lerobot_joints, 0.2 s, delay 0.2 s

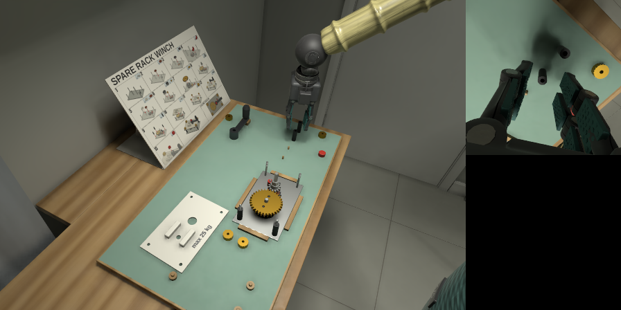R joints 145 33 21 110 -51 -54 88, 700 -288 96, 0 0 -100, -80 -60 0, 40. Torso joints 523. Camera 309 438 701, 49 -54 -69, -73 -69 2
{"j1.pos": 144.5, "j2.pos": 33.4, "j3.pos": 21.2, "j4.pos": 109.6, "j5.pos": -51.0, "j6.pos": -54.2, "j7.pos": 88.3, "grip.pos": 35, "t1.pos": 522.5}

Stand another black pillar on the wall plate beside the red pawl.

{"j1.pos": 144.0, "j2.pos": 33.3, "j3.pos": 21.1, "j4.pos": 109.7, "j5.pos": -51.0, "j6.pos": -53.4, "j7.pos": 88.2, "grip.pos": 25, "t1.pos": 522.5}
